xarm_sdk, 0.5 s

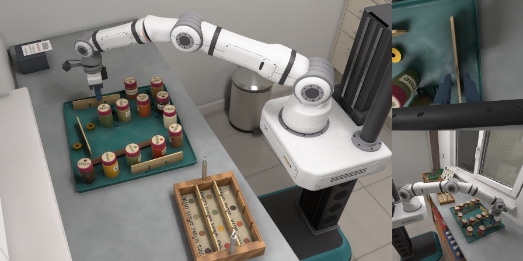R 674 -420 58, -1 -1 -100, -7 -100 1, 20. Base. Camera 714 812 1071, -23 -66 -71, -95 32 0
arm.set_servo_cartesian([674.2, -420.5, 57.6, 179.7, 0.3, -4.1])
arm.set_gripper_position(157)
base.move(0.0, 0.0, 0.0)

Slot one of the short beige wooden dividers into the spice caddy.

arm.set_servo_cartesian([673.3, -420.4, 33.9, 179.6, 0.1, -4.0])
base.move(0.1, 0.0, 0.0)
